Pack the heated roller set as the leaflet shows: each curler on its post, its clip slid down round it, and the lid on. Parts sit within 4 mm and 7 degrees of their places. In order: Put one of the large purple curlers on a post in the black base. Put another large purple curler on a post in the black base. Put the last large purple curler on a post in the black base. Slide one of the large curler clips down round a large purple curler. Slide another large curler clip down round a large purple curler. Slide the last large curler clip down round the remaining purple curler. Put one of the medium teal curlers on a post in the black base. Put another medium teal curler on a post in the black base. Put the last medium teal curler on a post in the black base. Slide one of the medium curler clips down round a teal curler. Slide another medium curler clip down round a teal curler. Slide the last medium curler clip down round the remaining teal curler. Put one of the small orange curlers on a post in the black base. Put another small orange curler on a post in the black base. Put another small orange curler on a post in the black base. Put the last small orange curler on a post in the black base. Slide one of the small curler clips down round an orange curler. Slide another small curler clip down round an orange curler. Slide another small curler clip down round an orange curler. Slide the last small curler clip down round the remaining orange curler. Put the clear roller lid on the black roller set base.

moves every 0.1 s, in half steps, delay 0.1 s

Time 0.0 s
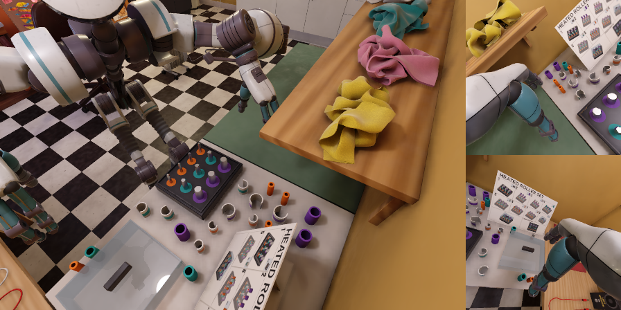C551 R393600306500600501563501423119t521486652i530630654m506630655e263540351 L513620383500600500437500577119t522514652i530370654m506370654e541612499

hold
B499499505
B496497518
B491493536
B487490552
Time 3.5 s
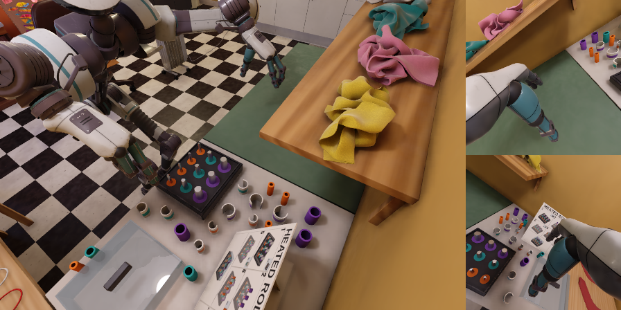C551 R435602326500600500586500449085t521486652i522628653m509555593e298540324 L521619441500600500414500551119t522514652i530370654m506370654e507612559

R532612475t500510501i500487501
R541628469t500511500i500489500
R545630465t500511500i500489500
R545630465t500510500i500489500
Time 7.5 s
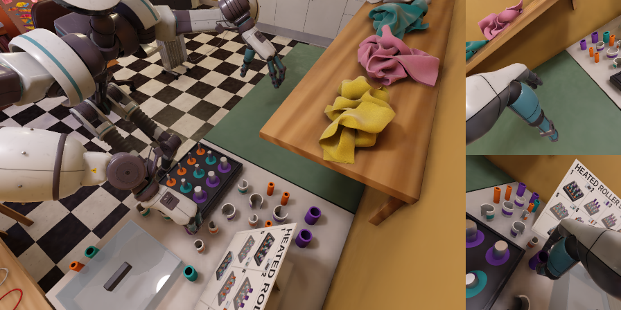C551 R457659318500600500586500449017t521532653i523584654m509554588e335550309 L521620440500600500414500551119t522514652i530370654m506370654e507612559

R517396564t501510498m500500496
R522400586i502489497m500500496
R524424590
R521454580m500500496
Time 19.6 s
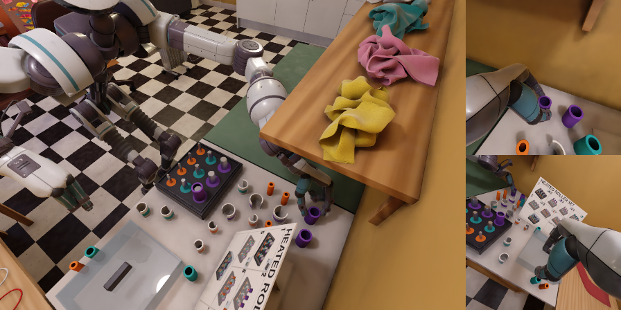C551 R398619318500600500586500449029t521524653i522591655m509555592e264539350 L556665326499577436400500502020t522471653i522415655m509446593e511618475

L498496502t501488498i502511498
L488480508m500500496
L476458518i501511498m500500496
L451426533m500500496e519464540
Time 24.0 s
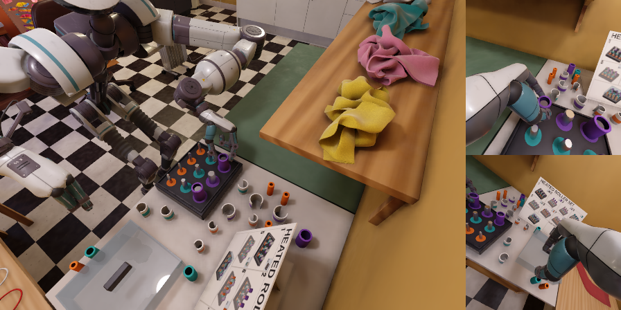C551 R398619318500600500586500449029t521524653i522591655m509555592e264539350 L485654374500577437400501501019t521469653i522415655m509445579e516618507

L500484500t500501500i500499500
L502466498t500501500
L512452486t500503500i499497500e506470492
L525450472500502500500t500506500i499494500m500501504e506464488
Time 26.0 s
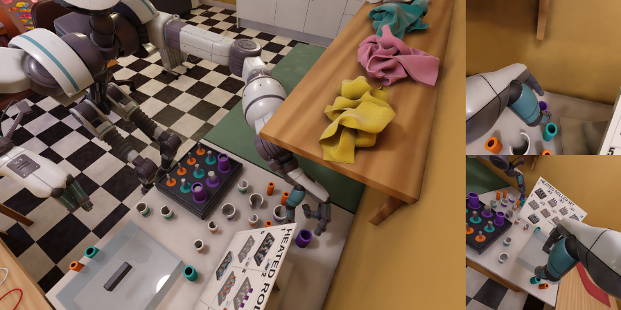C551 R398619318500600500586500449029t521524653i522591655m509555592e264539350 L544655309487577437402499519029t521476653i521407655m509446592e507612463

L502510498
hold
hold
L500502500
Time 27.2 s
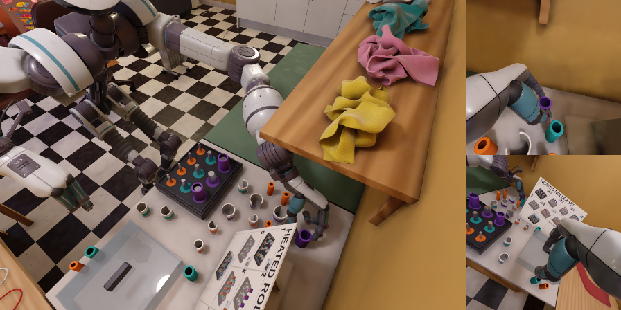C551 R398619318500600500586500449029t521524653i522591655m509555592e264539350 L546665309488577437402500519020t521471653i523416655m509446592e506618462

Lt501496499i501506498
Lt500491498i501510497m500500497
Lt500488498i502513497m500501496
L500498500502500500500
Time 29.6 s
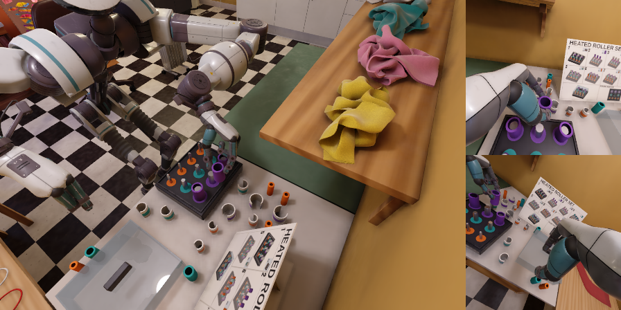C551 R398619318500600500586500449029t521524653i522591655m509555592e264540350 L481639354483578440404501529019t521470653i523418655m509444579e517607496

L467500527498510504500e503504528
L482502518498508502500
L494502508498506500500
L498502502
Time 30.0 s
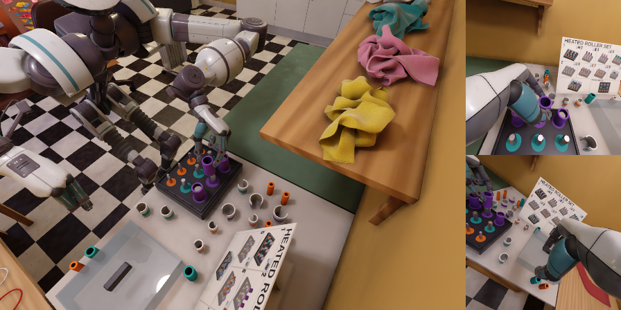C551 R398619318500600500586500449029t521524653i522591655m509555592e264539350 L475639359478577440406500534019t521470653i523418655m509444579e518607501

hold
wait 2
L504506500502500502500
L508514498
L508514498
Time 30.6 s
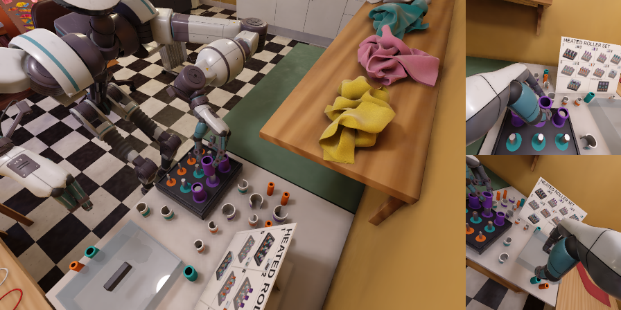C551 R398619318500600500586500449029t521524653i522591655m509555592e264539350 L475640360477577440407500536019t521470653i523418655m509444579e518608502

L504512500
L500512500
L498518500
L498528500e498514500
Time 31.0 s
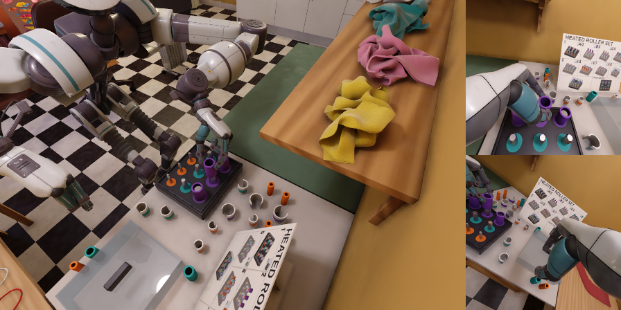C551 R398619318500600500586500449029t521524653i522591655m509555592e264539350 L476643359477577441407499536019t521470653i523418655m509444579e517610502

L500538500e498520504
L500542500e496524502
L500540500t503488498e496524502
L500530500e498520504
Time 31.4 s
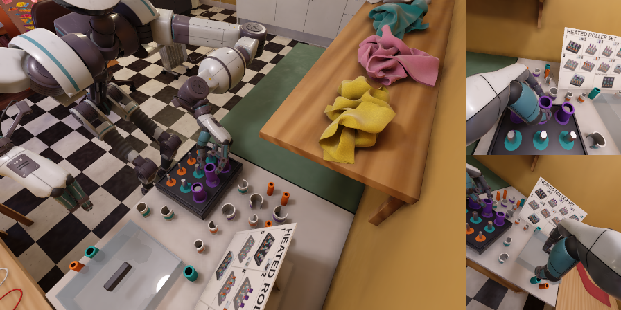C551 R398619318500600500586500449029t521524653i522591655m509555592e264539350 L476650359477577441407499536019t521470653i523418655m509444579e517614503

L500520500e498514502
L500510502e500506504
Le500502502
hold
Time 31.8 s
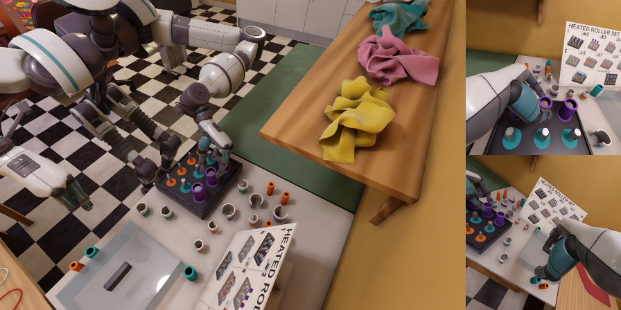C551 R398619318500600500586500449029t521524653i522591655m509555592e264539350 L476655359477577441407499536019t522470653i523418655m509444579e516617503

hold
Lt501494499i501506499
L500498500t500500499i500501500
Lt500501500i500499500
L500496500
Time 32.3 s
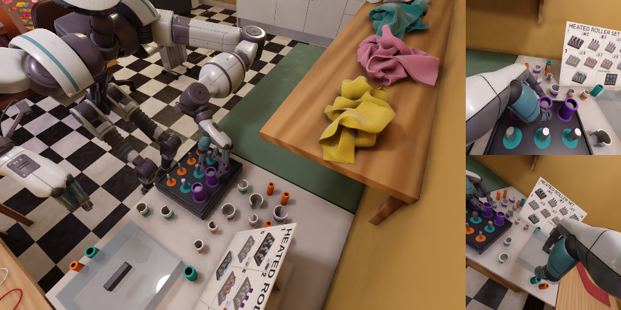C551 R398619318500600500586500449029t521524653i522591655m509555592e264539350 L476654360477577441407499535020t522472653i523417656m509444579e516617503

L500484500t500501500i500499499
L500466496i500499500e504476494
L504454488506504498500t500505500i499495500m500500501e504454482
L508452474516508494500t500507500i499490500m500501506e505438464
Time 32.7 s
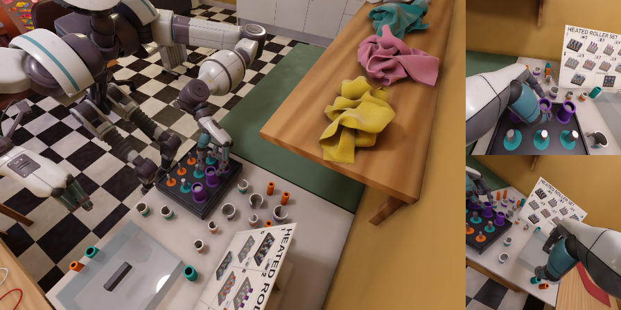C551 R398619318500600500586500449029t521524653i522591655m509555592e264540350 L476650359477577441407499536023t522473653i523415655m509444579e517615503

L517466454526514488500t500510500i499489499m500502509e501430442
L525488438536520483500t500506500m500502509e493424418
L529506423542524477500t499502500m500500507e482422392
L530520415547526471500t500499500m500499505e470428375
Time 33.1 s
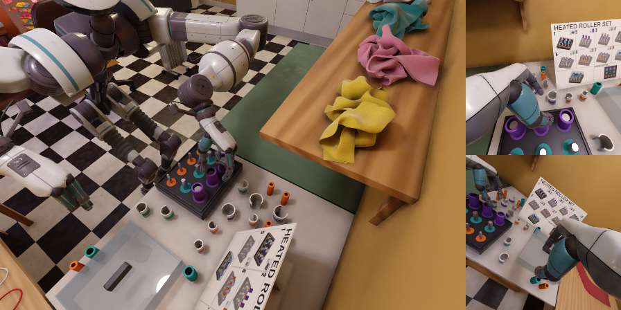C551 R398619318500600500586500449029t521524653i522591655m509555592e264539350 L480645350479590461411499546036t522482653i522404654m509447588e517601491

L528536416545526469500t500498500e462448377
L525550424539524471500e458466389
L519556442528518477500m500500501
L515554460518512482500
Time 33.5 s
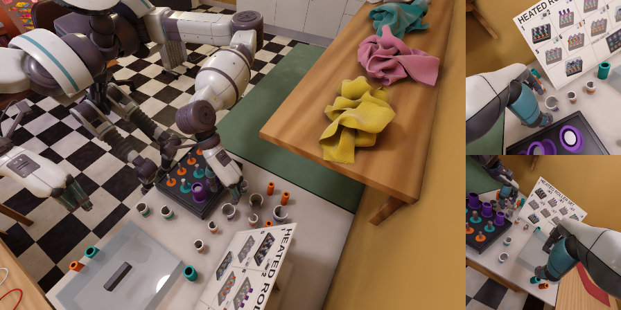C551 R397619318500600500586500449029t521524653i522591655m509555592e264539350 L487654334493600494421499562035t522480653i522404654m509446592e510589466

L508540480508506488500
L504524494502502494500
L500510500
L500506500
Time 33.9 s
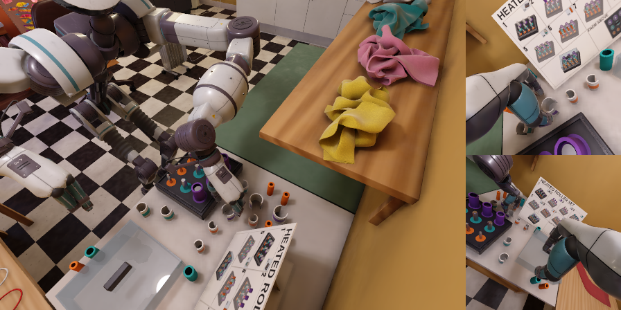C551 R398619318500600500586500449029t521524653i522591655m509555592e264539350 L488661331500600501424499565035t522480653i522404654m509446593e506591457

hold
L500502500
hold
hold
L500500500500504500500
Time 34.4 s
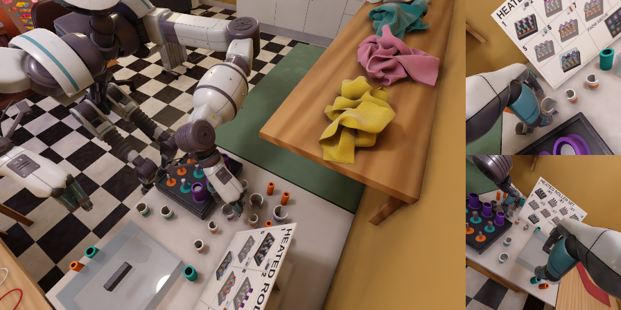C551 R398619318500600500586500449029t521524653i522591655m509555592e264539350 L488661331500600500424500565035t522480653i522404654m509446593e506591457

L500500498500510500500
L500500496500512500500
L500500498500512500500
L498500498500508500500
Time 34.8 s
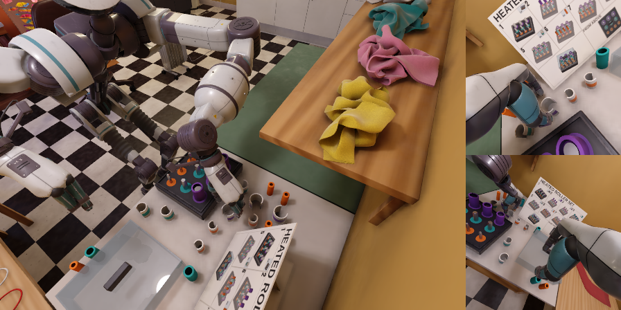C551 R398619318500600500586500449029t521524653i522591655m509555592e264539350 L488661330500600500428500570035t522480653i522404654m509446593e506592458

hold
hold
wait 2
L500500500500496500500e498494496
L500500500500492500500e496494492
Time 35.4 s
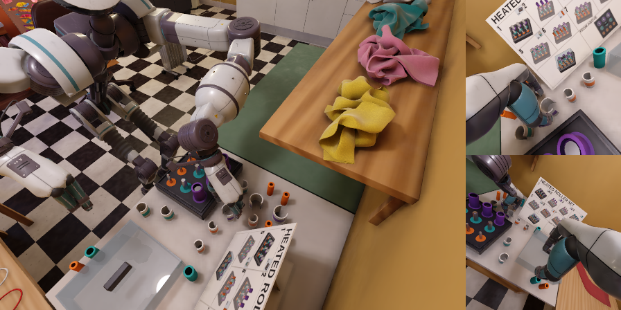C551 R398619318500600500586500449029t521524653i522591655m509555592e264539350 L488661330500600500430500572035t522480653i522404654m509446593e506592458

L500500500500488500500e496494494
L500500500500488500500
hold
hold
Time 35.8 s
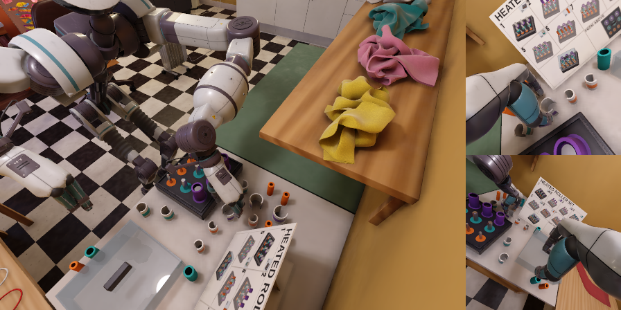C551 R398619318500600500586500449029t521524653i522591655m509555592e264539350 L488661330500600500425500566035t522480653i522404654m509446593e506591457

hold
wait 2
L500500500500502500500
L500500500500506500500
L502500500500512500500
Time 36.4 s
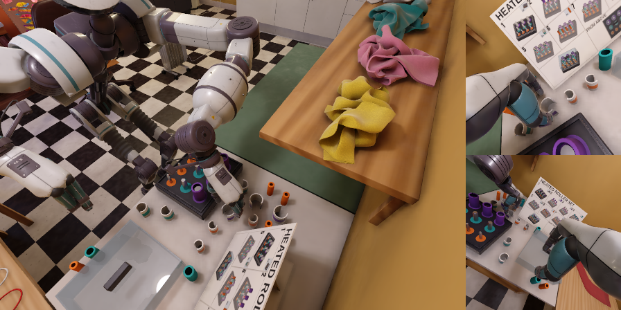C551 R398619318500600500586500449029t521524653i522591655m509555592e264539350 L488661330500600500425500566035t522480653i522404654m509446593e505591456

L502500500500512500500
L500500500500508500500
hold
hold
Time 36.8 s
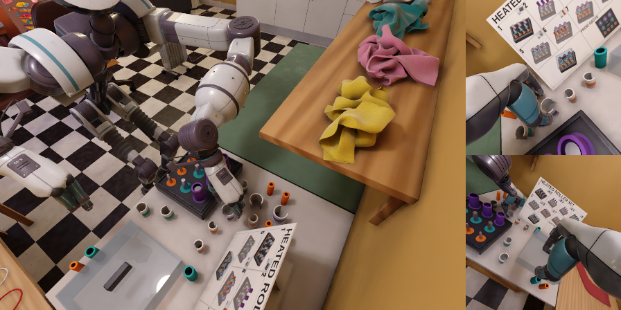C551 R398619318500600500586500449029t521524653i522591655m509555592e264539350 L489661330500600500430500571035t522480653i522404654m509446593e506591458

hold
hold
L500512500500490500500t500497500i500503500
L500524498500482500500t500495500i500504500
L498532498500486500500i500504500
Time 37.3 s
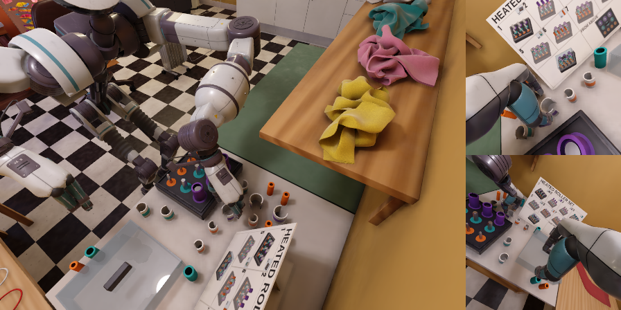C551 R398619318500600500586500449029t521524653i522591655m509555592e264539350 L488662330500600500428500570034t522480653i522404654m509446593e506592458

L500528500t500496500i500504500
Lt499497500i500504500e500504500
L502506500t499497500i500504500
L500500500t499497500i500503500
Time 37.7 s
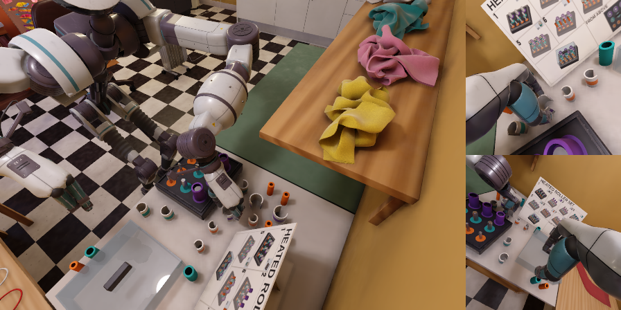C551 R398619318500600500586500449029t521524653i522591655m509555592e264539350 L488668330500600500424500565027t522475653i522409654m509446593e505595456

Lt500501500i500499500
L500500500t501497500i501503500m500500499
L502498500t501492499i501508499m500500496
L500482500t501489498i501511498
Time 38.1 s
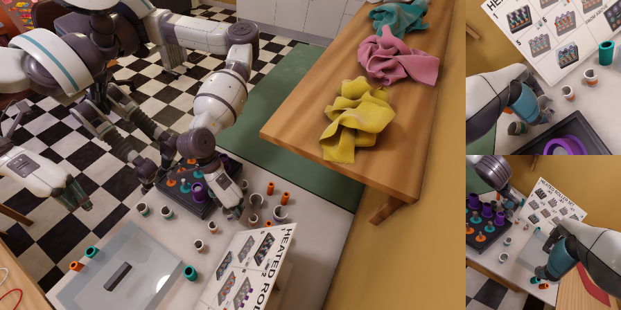C551 R398619318500600500586500449029t521524653i522591655m509555592e264539350 L488668330500600500424500565026t521474653i522410654m509446593e505595456

L496460502m500500496
L484430510500494500500t501488498i502511498m500500496e500458502
L468406519500486500500m500500496e496436500
L441394533500476500500m500500496e490434492
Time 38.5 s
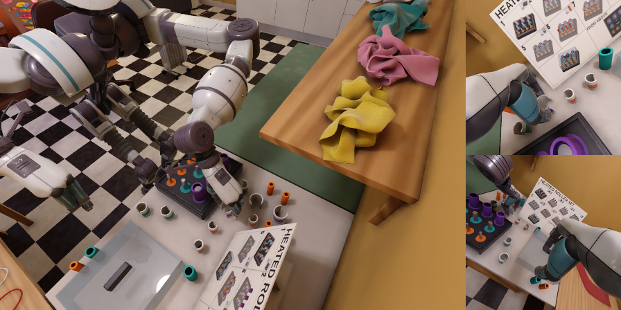C551 R398620318500600500586500449029t521524653i522591655m509555592e264539350 L487660331500600500423500564023t521472653i522412654m509446587e505590456

L421398545500470500500i501511498m500500496e484434486
L417428549502468500500e480450478
L425456543502470500500m500500496e479468472
L445486531504478500500e482486474
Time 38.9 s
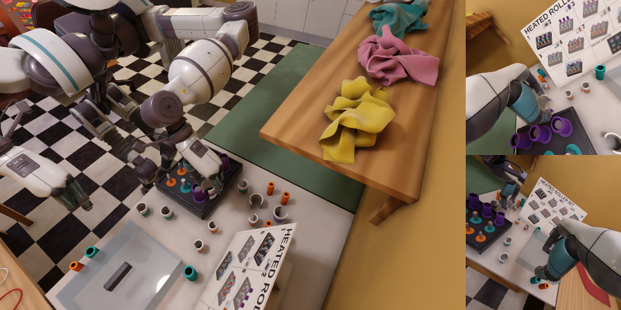C551 R397619318500600500586500449029t521524653i522591655m509555592e264539350 L473640339500600499412501548023t522472653i523412654m509446582e503578454

L468498519504486500500e486492480
L486506510m500499499
L494506502502498500500
hold
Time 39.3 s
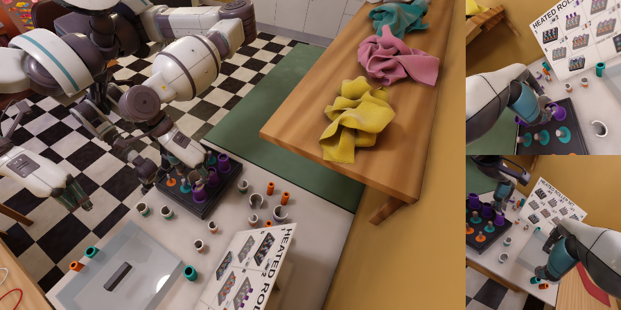C551 R398619318500600500586500449029t521524653i522591655m509555592e264539350 L465638343500600500407500537023t522472653i522412654m509446579e501576451

L500504500
hold
hold
L500500500
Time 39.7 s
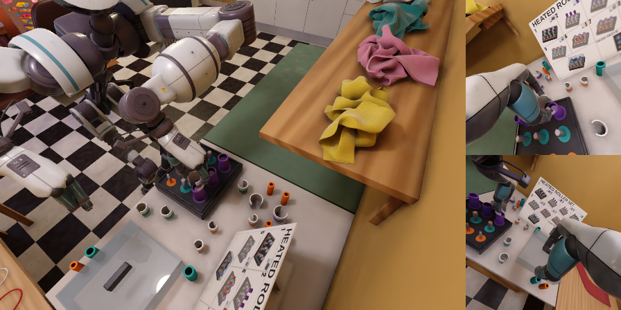C551 R398619318500600500586500449029t521524653i522591655m509555592e264539350 L464639343500600500407500537023t522472653i522412654m509445579e501576451

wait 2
L498506496502498500500
L498512494
L498514494502498500500
L498510496
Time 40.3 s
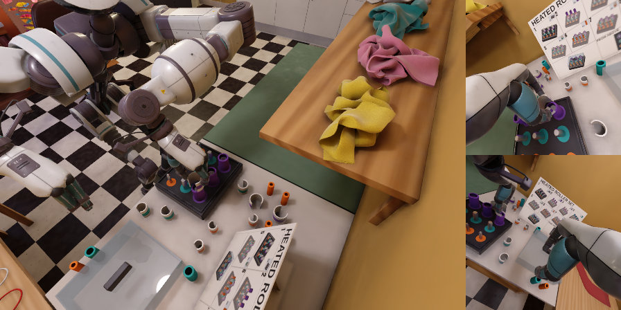C551 R398619318500600500586500449029t521524653i522591655m509555592e264539350 L464640343500600501407499536023t522472653i522412654m509445579e500577449

L498512500
L500516500
L500526500
L500536500e500516496
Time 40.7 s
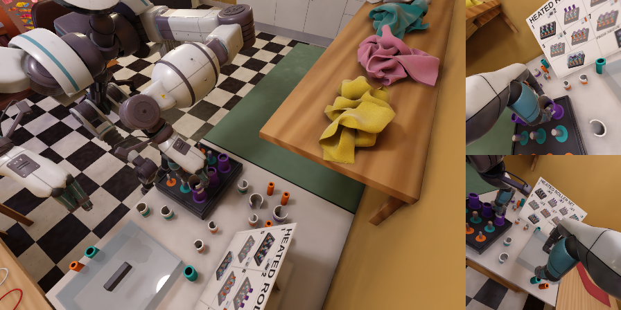C551 R398619318500600500586500449029t521524653i522591655m509555592e264539350 L464643342500600502407499536023t522472653i522412654m509445579e500579448

L500542500e500518496
L500540500e500520496
L500538500e500522496
L500534500e500520496
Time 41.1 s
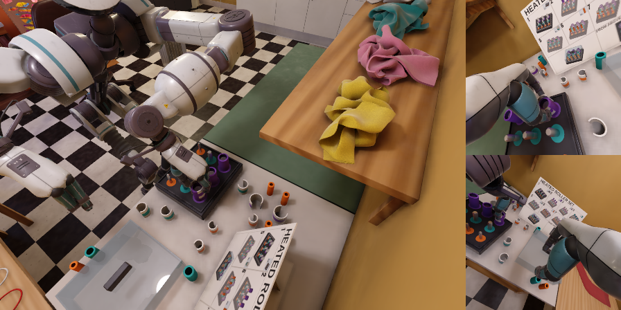C551 R398619318500600500586500449029t521524653i522591655m509555592e264539350 L464651342500600502407499536023t522472653i522412654m509445579e500583448

L500526500e500512498
L500516502
L500506500
hold
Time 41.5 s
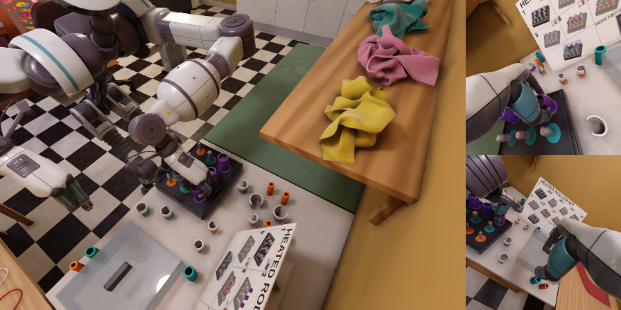C551 R398619318500600500586500449029t521524653i522591655m509555592e264539350 L464657342500600502407499536023t522472653i522412654m509445579e500585447

L502502500
hold
Lt500492499i501508499
L500500500t500497500i500503500
Lt500501500i500499500
L500500500
Li500499500
Lt500501500i500499500
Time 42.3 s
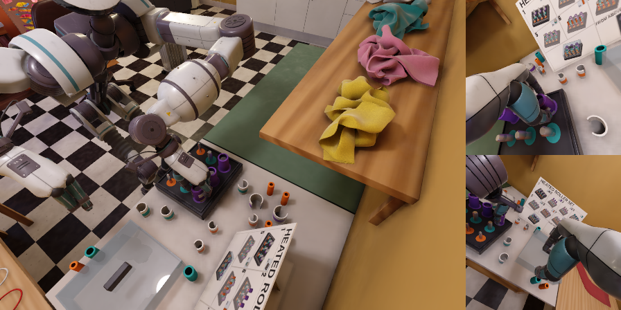C551 R398619318500600500586500449029t521524653i522591655m509555592e264539350 L464657342500600502407499536026t521474653i522411655m509445579e500586447

L500496500t500503500i499497500
L502482500t500508500i499493500m500501504
L504464500t500506500m500501508
L518446498i500497500m500502509
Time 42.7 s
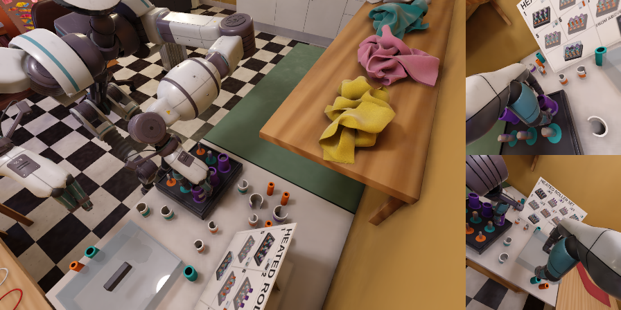C551 R398619318500600500586500449029t521524653i522591655m509555592e264539350 L464655342500600502407499536033t521479653i521406655m509445581e500585448

L536436497500498500500m500500508e508464520
L566452493498496500500m499499506e512470526
L592480492498494500500e517490532
L616508490500494500500e521512534
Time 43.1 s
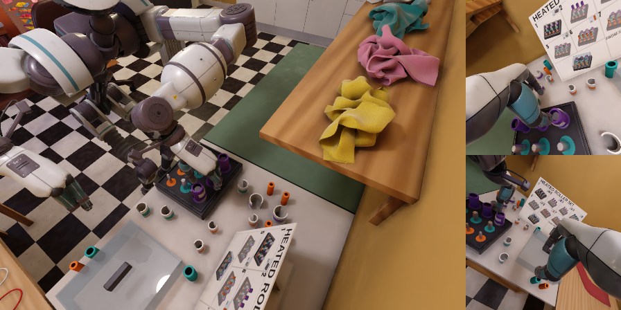C551 R397619318500600500586500449029t521524653i522591655m509555592e264539350 L474644342500600501406500534035t521481653i522404655m508446591e501579451

L628524488500494500500m500500501e519520530
L626542490498492500500e518528526
L612554490e514534518
L588560494498496498500e510536512
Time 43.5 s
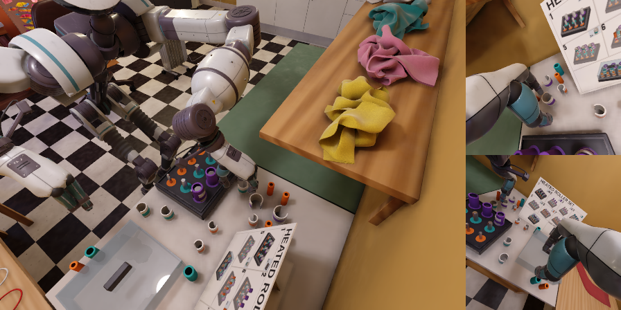C551 R398619318500600500586500449029t521524653i522591655m509555592e264539350 L500650340499600501404499529036t521481653i522404655m508446592e505583458

L560556495498496498500e506534506
L532540497e504522506
L510524498
L502510500
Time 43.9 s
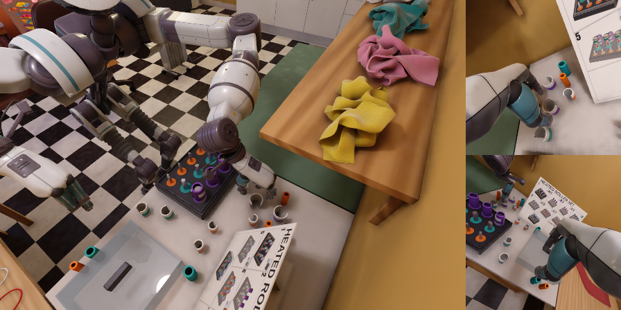C551 R398619318500600500586500449029t521524653i522591655m509555592e264539350 L512660339500600501404500527036t521481653i522404655m508446592e507589459

L500504500
L500502500
hold
hold
hold
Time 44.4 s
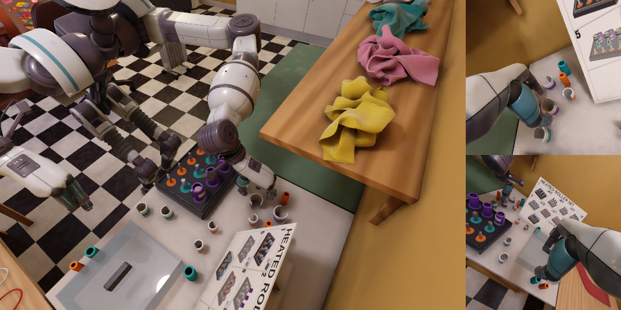C551 R398619318500600500586500449029t521524653i522591655m509555592e264539350 L512661339500600500404500527036t521481653i522404655m508446592e507590459

L500514498t500496500i500503500
L498526496t500495500i500505500
L498534498t500495500
L500530498t500496500i500505500
L500520500t500496500i501505500
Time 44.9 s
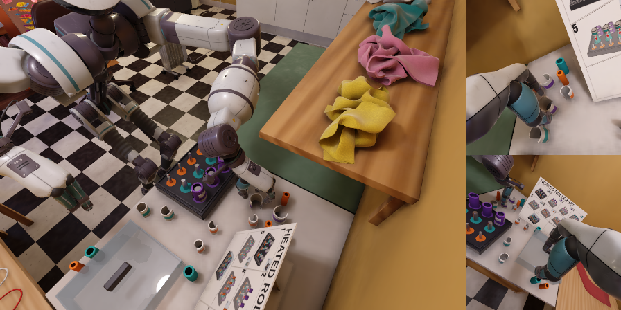C551 R398619318500600500586500449029t521524653i522591655m509555592e264539350 L512665339500600500404500527029t521477653i522408655m508446592e506593458

Lt500496500i501505500
Lt500496500i500501500
Lt500497499i500503499
Lt500493498i500508498m500500497
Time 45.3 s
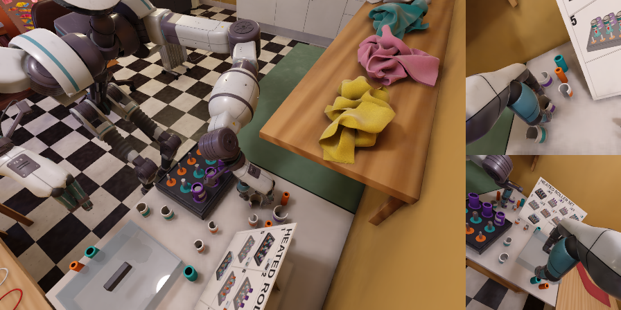C551 R398619318500600500586500449029t521524653i522591655m509555592e264539350 L512668339500600500404500527025t521474654i523411655m508446592e506594458

L500498500t501490498i502513498m500501496
L500482500t501489498i501511498
L496460502500502500500m500500496e502474506
L484428508500508500500m500500496e506454516
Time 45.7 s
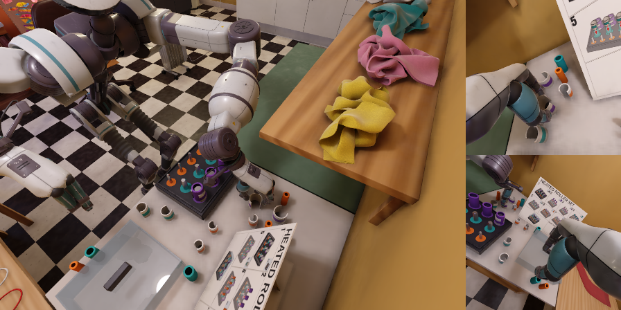C551 R398619318500600500586500449029t521524653i522591655m509555592e264539350 L512667339500600500404500527023t521473653i523413654m508446589e507594458

L466406519500516500500t501489498m500500496e509440528
L439396535500528502500m500500496e515442544
L417402547500538502500e517442556
L399428556502546502500m500500496e519458562
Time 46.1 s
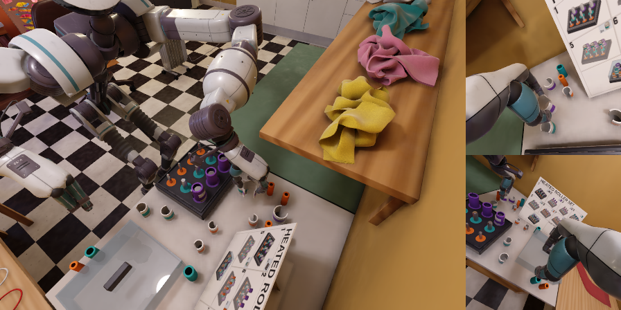C551 R398619318500600500586500449029t521524653i522591655m509555592e264539350 L504649342501600500408501538023t521473653i522413654m508446584e509583464

L391456558502550502500e517478556
L401484554502546502500m500499497e515494548
L419496545502538502500e511500536
L443504531502528502500e508502524
